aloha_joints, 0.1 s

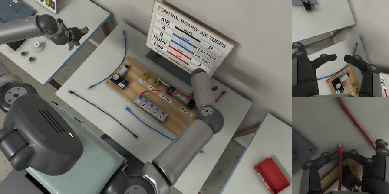R joints 83 14 -127 57 -60 1 -93, 643 -244 15, 10 -24 -97, -62 -77 13, 7, tips 0 -13 128, 23 91 138, 0 11 130, -23 92 137. L joints 77 87 -81 130 -74 -36 -74, 476 466 242, 50 28 -82, 83 -44 36, 17, tips 0 18 129, 23 -95 135, 0 -16 131, -23 -95 135. Torso joints 877. Base. Camera 176 -206 1182, 23 19 -95, 60 -80 -1
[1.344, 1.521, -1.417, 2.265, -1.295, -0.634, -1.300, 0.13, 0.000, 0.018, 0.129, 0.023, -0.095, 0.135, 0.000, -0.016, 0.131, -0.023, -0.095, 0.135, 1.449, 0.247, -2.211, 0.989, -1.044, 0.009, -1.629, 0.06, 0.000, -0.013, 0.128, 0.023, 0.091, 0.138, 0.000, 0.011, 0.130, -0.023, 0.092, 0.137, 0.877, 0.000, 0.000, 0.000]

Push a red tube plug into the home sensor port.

[1.344, 1.521, -1.417, 2.265, -1.295, -0.634, -1.300, 0.13, 0.000, 0.018, 0.128, 0.023, -0.099, 0.132, 0.000, -0.016, 0.131, -0.023, -0.099, 0.132, 1.452, 0.249, -2.210, 0.995, -1.045, 0.008, -1.628, 0.00, 0.000, -0.001, 0.120, 0.023, 0.084, 0.142, 0.000, -0.010, 0.116, -0.023, 0.085, 0.141, 0.877, 0.000, 0.000, 0.000]
